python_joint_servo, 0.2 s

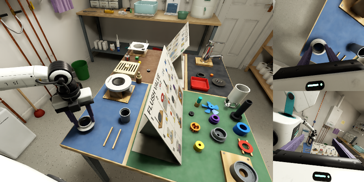R joints 22 44 41 131 -45 86 -27, 271 -198 453, 19 98 -7, 95 -16 27, 128. L joints 73 80 -87 121 -99 80 86, 354 358 41, 0 0 -100, 69 -72 0, 56. Torso joints 372. Base. Camera 147 30 523, 68 27 -69, 37 -93 0
right.servo_j([0.386, 0.769, 0.710, 2.289, -0.781, 1.494, -0.471])
right.gripper.move(0.128)
left.servo_j([1.281, 1.390, -1.515, 2.117, -1.736, 1.403, 1.508])
left.gripper.move(0.056)
torso.move(0.372)
base.move(0.000, 0.000, 0.000)

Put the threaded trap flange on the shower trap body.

left.servo_j([1.347, 1.403, -1.449, 2.138, -1.656, 1.507, 1.503])
left.gripper.move(0.046)
